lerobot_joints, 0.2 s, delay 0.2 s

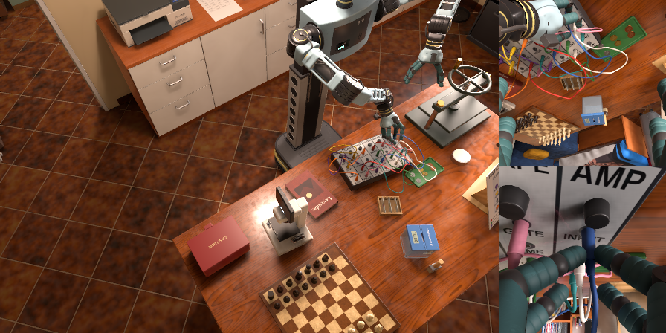R joints 80 -4 -128 87 35 -65 29, 478 50 850, 64 2 -77, -3 100 0, 5, tips 19 -5 128, 19 16 130, -19 20 131, -19 -20 131. L joints 136 57 -124 128 -78 57 113, 438 136 1145, 33 -30 -90, 68 74 0, 112, tips 19 66 131, 19 -66 131, -19 -66 131, -19 66 131. Torso joints 782. Base. Camera 1010 -980 2265, -47 23 -85, 53 85 -6
{"right_j1.pos": 80.3, "right_j2.pos": -3.6, "right_j3.pos": -127.9, "right_j4.pos": 86.7, "right_j5.pos": 35.4, "right_j6.pos": -65.1, "right_j7.pos": 29.2, "right_grip.pos": 4, "right_thumb_x.pos": 18.7, "right_thumb_y.pos": -4.7, "right_thumb_z.pos": 127.9, "right_index_x.pos": 18.6, "right_index_y.pos": 16.1, "right_index_z.pos": 129.9, "right_middle_x.pos": -18.6, "right_middle_y.pos": 19.8, "right_middle_z.pos": 131.1, "right_ring_x.pos": -18.6, "right_ring_y.pos": -19.9, "right_ring_z.pos": 131.4, "left_j1.pos": 136.2, "left_j2.pos": 57.3, "left_j3.pos": -124.4, "left_j4.pos": 128.3, "left_j5.pos": -78.0, "left_j6.pos": 56.7, "left_j7.pos": 112.9, "left_grip.pos": 100, "left_thumb_x.pos": 18.6, "left_thumb_y.pos": 65.9, "left_thumb_z.pos": 131.4, "left_index_x.pos": 18.6, "left_index_y.pos": -65.8, "left_index_z.pos": 131.0, "left_middle_x.pos": -18.6, "left_middle_y.pos": -66.2, "left_middle_z.pos": 131.1, "left_ring_x.pos": -18.6, "left_ring_y.pos": 66.3, "left_ring_z.pos": 131.1, "t1.pos": 782.0, "forward.pos": 0.0, "left.pos": 0.0, "turn_left.pos": 0.0}

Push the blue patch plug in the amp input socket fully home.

{"right_j1.pos": 79.5, "right_j2.pos": -4.0, "right_j3.pos": -128.2, "right_j4.pos": 85.1, "right_j5.pos": 35.2, "right_j6.pos": -64.3, "right_j7.pos": 28.9, "right_grip.pos": 0, "right_thumb_x.pos": 18.7, "right_thumb_y.pos": 5.2, "right_thumb_z.pos": 122.9, "right_index_x.pos": 18.6, "right_index_y.pos": 3.2, "right_index_z.pos": 124.9, "right_middle_x.pos": -18.6, "right_middle_y.pos": 19.6, "right_middle_z.pos": 131.0, "right_ring_x.pos": -18.6, "right_ring_y.pos": -20.1, "right_ring_z.pos": 131.3, "left_j1.pos": 136.0, "left_j2.pos": 57.2, "left_j3.pos": -124.4, "left_j4.pos": 127.9, "left_j5.pos": -77.8, "left_j6.pos": 56.6, "left_j7.pos": 112.6, "left_grip.pos": 100, "left_thumb_x.pos": 18.6, "left_thumb_y.pos": 65.7, "left_thumb_z.pos": 131.2, "left_index_x.pos": 18.6, "left_index_y.pos": -66.1, "left_index_z.pos": 130.9, "left_middle_x.pos": -18.6, "left_middle_y.pos": -66.2, "left_middle_z.pos": 130.6, "left_ring_x.pos": -18.6, "left_ring_y.pos": 65.7, "left_ring_z.pos": 131.0, "t1.pos": 781.6, "forward.pos": 0.0, "left.pos": -0.2, "turn_left.pos": 0.0}
